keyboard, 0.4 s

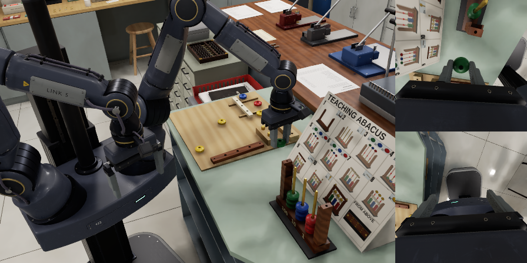R -190 573 643, 0 100 0, -77 0 -63, 110. L 196 674 893, 0 100 0, -90 0 -44, 34. Base. Camera 1613, -5 57 82, 100 9 0

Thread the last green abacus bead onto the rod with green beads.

L> d18 r22 s84 e6 x34
